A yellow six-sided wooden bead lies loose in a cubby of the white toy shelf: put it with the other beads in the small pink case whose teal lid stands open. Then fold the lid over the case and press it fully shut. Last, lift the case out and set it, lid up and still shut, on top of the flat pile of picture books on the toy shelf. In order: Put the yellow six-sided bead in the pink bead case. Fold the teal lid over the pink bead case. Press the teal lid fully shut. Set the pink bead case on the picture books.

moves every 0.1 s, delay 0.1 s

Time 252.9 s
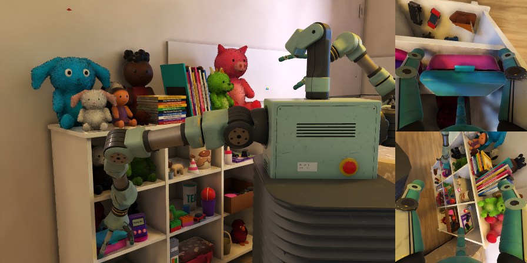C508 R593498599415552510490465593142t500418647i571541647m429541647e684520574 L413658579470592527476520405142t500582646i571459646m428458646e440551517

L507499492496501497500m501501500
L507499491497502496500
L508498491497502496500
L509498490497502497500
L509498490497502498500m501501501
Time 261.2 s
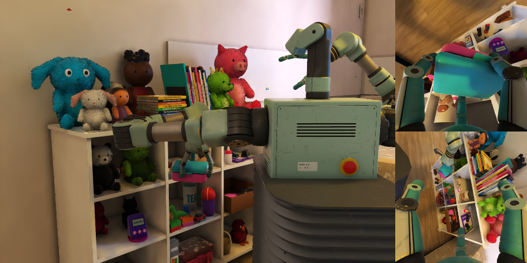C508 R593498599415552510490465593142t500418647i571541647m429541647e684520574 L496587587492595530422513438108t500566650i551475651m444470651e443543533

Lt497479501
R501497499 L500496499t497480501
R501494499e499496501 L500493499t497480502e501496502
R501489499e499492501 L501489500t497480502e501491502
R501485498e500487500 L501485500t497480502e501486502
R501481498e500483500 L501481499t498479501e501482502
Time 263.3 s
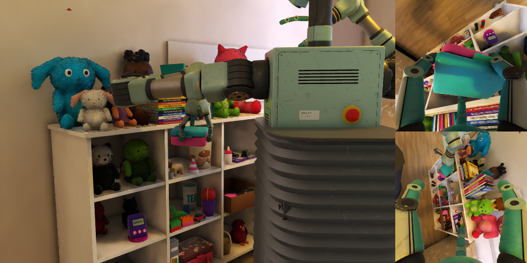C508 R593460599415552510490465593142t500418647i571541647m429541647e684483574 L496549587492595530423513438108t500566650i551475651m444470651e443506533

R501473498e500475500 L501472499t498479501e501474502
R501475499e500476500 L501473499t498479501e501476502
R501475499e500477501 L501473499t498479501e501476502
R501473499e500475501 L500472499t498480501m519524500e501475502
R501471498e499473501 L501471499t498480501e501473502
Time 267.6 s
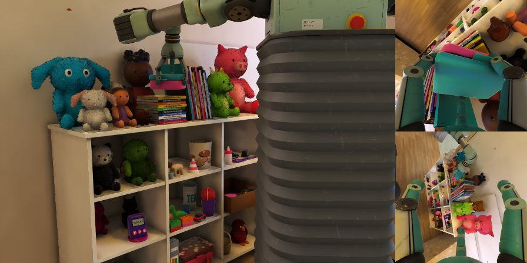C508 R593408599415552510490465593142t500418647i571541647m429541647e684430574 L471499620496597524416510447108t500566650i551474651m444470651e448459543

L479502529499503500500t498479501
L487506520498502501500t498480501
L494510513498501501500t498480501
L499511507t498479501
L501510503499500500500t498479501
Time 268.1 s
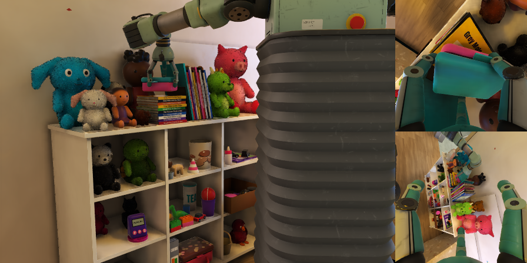C508 R593408599415552510490465593142t500418647i571541647m429541647e684430573 L463502631497598521414508449108t500566650i551474651m444470651e453462551

L501507501t498479501
L501505499t498480502
Lt498480502
Lt498479501
Lt498478501
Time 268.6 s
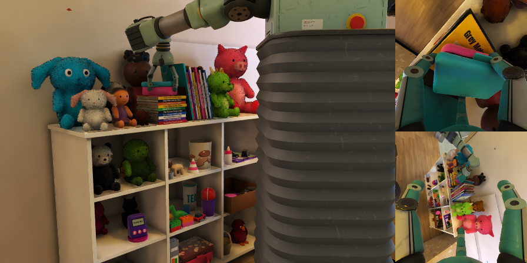C508 R593408599415552510490465593142t500418647i571541647m429541647e684430573 L463506631498598520414508449108t500566650i551474651m444470651e454463551

Lt498479501
Lt498480501
Lt498480501
L501498499t498480501
Lt498479501
L501499499t498479501
L501500499t498480501
Lt498480501
Lt498488502i499501500m515513501
Lt500497501i499500500m503504501
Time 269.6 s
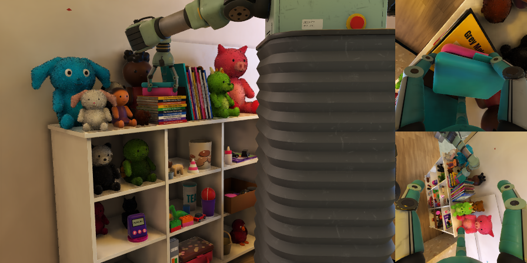C508 R593408599415552510490465593142t500418647i571541647m429541647e684430574 L463507632498598520414508449108t500566650i551474651m444470651e454463551

Lt500501500i501499500m499500500
Lt500502500i502499501m497500501
Lt500503500i504498501m497499501
Lt500506499i506496500m497499500
Lt500513497i511491498m493495498
Li512490497m492494497
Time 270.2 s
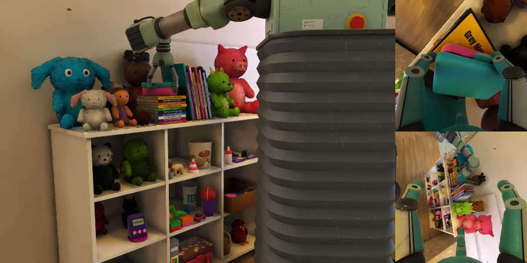C508 R593408599415552510490465593142t500418647i571541647m429541647e684430574 L463507632498598520414508449121t500573649i557471652m440467651e454464551

Li511491496m492494497
Li507495497m494496497
L501496498i504497498m496497498
L501487497501500500500
L500477496i502499499
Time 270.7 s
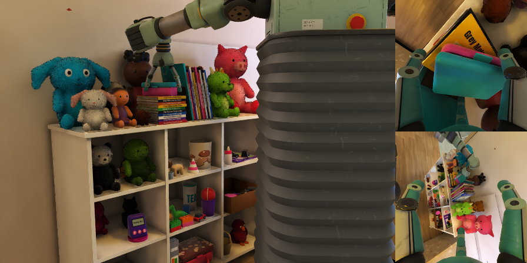C508 R593408599415552510490465593142t500418647i571541647m429541647e684430574 L463506631498598520414508449142t500582647i570460648m430460647e453463551

L500468496502500500500i501499499
L500465494
L502464492502499500500
L506467486502498501500
L514474475504496501500
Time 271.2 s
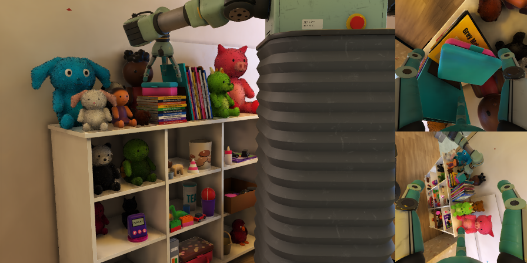C508 R593408599415552510490465593142t500418647i571541647m429541647e684430574 L463493630497597522414509449142t500582647i571459647m429460647e451457550

L522482462505495501500
L529487453505493500500
L531489448505493500500
L533490448505492500500
R501499499 L533491448505493500500
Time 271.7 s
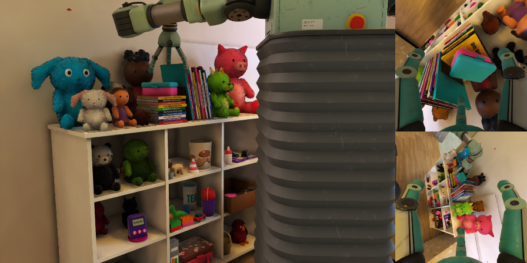C508 R593408599415552510490465593142t500418647i571541647m429541647e684430574 L473486613493595529419512443142t500582647i571459647m429460647e444451535

L532491451505493500500
L529491455505493499500
L523492464504494499500
L517495474503496499500
L509497486501498500500
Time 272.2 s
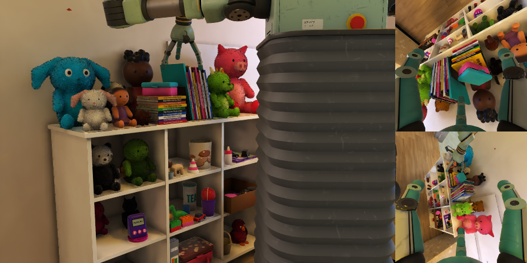C508 R593408599415552510490465593142t500418647i571541647m429541647e684430574 L485483594490593536425517436142t500582647i571459646m429459647e441447527

L504498494
hold
hold
hold
hold
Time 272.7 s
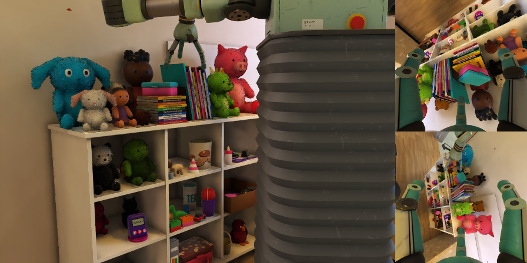C508 R593408599415552510490465593142t500418647i571541647m429541647e684430574 L486483592489593536426517435142t500582647i571459646m429459647e441447527

hold
hold
hold
hold
hold
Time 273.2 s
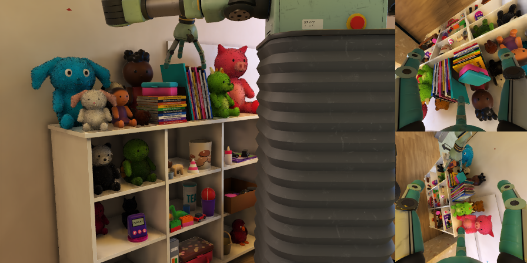C508 R593408599415552510490465593142t500418647i571541647m429541647e684430574 L486483592490593536426517435142t500582647i571459647m429459647e441447527

hold
hold
hold
hold
hold
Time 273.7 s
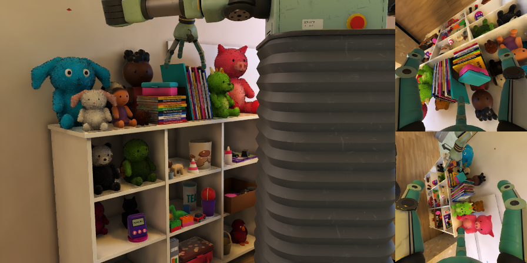C508 R593408599415552510490465593142t500418647i571541647m429541647e684430574 L486483592490593536426517435142t500582647i571459647m429459647e441447527

done
